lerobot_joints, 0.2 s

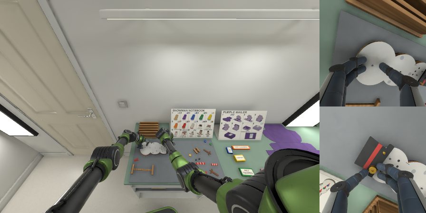R joints -10 20 59 -40 -73 -95, 593 -196 914, -2 1 -100, -42 91 2, 19, tips 0 -19 146, 12 17 147, -12 17 146. L joints -10 45 10 62 -62 66, 628 14 909, 1 -21 -98, 2 -98 21, 28, tips 0 23 145, 12 -22 147, -12 -22 147. Torso joints 838. Base. Camera 116 -18 1849, 72 -16 -68, -21 -98 0
{"right_j1.pos": -10.1, "right_j2.pos": 20.1, "right_j3.pos": 59.1, "right_j4.pos": -39.7, "right_j5.pos": -73.1, "right_j6.pos": -94.9, "right_grip.pos": 15, "right_thumb_x.pos": 0.0, "right_thumb_y.pos": -18.5, "right_thumb_z.pos": 145.8, "right_index_x.pos": 11.5, "right_index_y.pos": 17.4, "right_index_z.pos": 147.0, "right_middle_x.pos": -11.5, "right_middle_y.pos": 16.8, "right_middle_z.pos": 146.2, "left_j1.pos": -9.6, "left_j2.pos": 44.9, "left_j3.pos": 10.2, "left_j4.pos": 61.6, "left_j5.pos": -61.6, "left_j6.pos": 65.9, "left_grip.pos": 22, "left_thumb_x.pos": 0.0, "left_thumb_y.pos": 23.1, "left_thumb_z.pos": 145.1, "left_index_x.pos": 11.5, "left_index_y.pos": -21.9, "left_index_z.pos": 146.7, "left_middle_x.pos": -11.5, "left_middle_y.pos": -21.9, "left_middle_z.pos": 146.7, "t1.pos": 837.6, "forward.pos": 0.0, "left.pos": 0.0, "turn_left.pos": 0.0}

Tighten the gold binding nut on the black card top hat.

{"right_j1.pos": -7.2, "right_j2.pos": 12.8, "right_j3.pos": 69.2, "right_j4.pos": -27.4, "right_j5.pos": -50.8, "right_j6.pos": -135.0, "right_grip.pos": 14, "right_thumb_x.pos": 0.0, "right_thumb_y.pos": -18.4, "right_thumb_z.pos": 145.7, "right_index_x.pos": 11.5, "right_index_y.pos": 17.4, "right_index_z.pos": 147.0, "right_middle_x.pos": -11.5, "right_middle_y.pos": 17.1, "right_middle_z.pos": 146.3, "left_j1.pos": -9.5, "left_j2.pos": 43.8, "left_j3.pos": 12.0, "left_j4.pos": 61.4, "left_j5.pos": -62.0, "left_j6.pos": 66.6, "left_grip.pos": 25, "left_thumb_x.pos": 0.0, "left_thumb_y.pos": 23.3, "left_thumb_z.pos": 145.0, "left_index_x.pos": 11.5, "left_index_y.pos": -24.6, "left_index_z.pos": 147.5, "left_middle_x.pos": -11.5, "left_middle_y.pos": -26.6, "left_middle_z.pos": 147.7, "t1.pos": 837.4, "forward.pos": 0.0, "left.pos": -0.1, "turn_left.pos": 0.0}
